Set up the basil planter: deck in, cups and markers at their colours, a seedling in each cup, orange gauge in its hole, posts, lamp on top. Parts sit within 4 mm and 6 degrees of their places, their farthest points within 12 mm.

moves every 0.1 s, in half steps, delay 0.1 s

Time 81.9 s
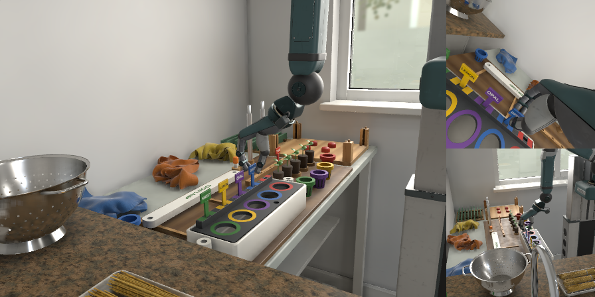C515 R515566465494600505418492557016t515532624i521562626m504562625e554429442

R490458507t500499500m500501500
R470454521499500498500
R449472536497498495500
R432500549498498492500
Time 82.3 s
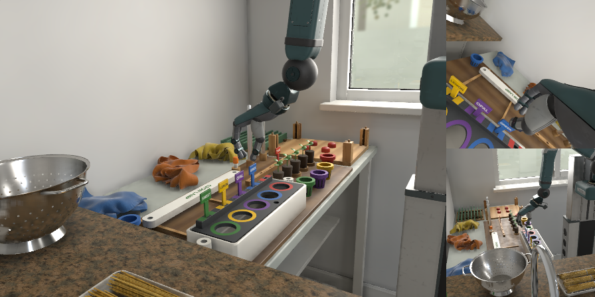C515 R511558468494600505418493557017t515531624i521562626m504563625e558423439

R424522555498498492500
R422530558499498494500
R433542550499498494500
R450556538498498496500
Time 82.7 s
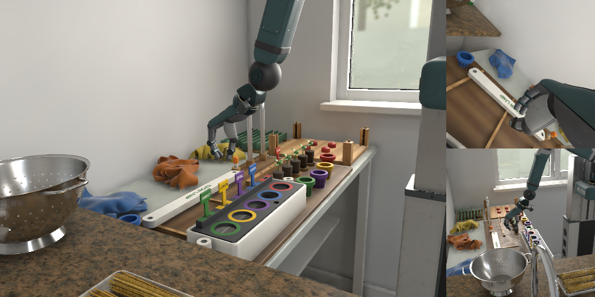C515 R495563479500600503417498555017t515531624i521562626m504563625e554430442

R467558523
R485550510500500500500
R496532502
R500514500
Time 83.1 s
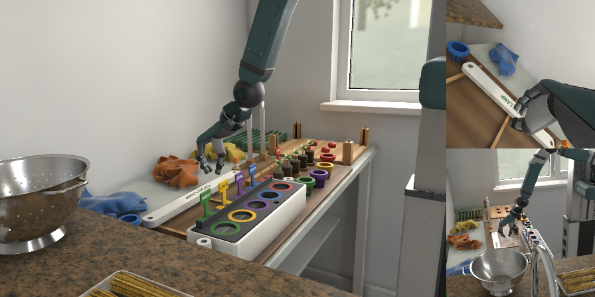C515 R489574483502600502416501555017t515531624i521562626m504563625e548442446

hold
hold
hold
B498500500
B491500500
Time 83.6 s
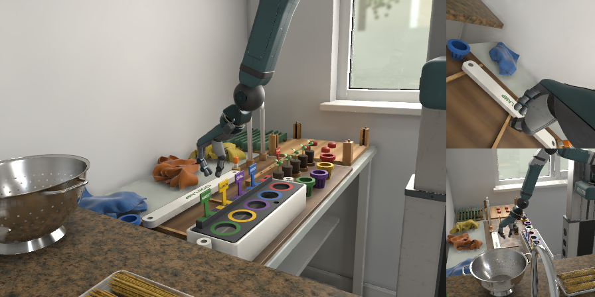C515 R489575483502600502416500555017t515531624i521562626m504563625e547444446

B481500500
B470500500
B461500500
B452500499
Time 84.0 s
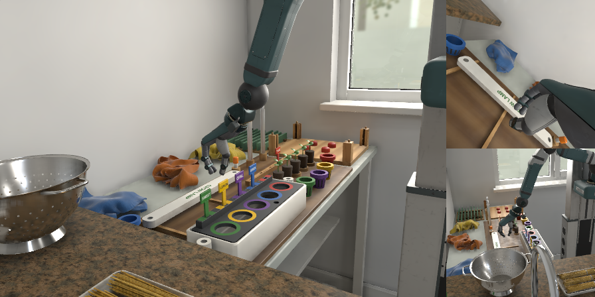C515 R493575489502600502416500555017t515531624i521562626m504563625e552444452

B445500499
B439500500
B435500500
B432500500
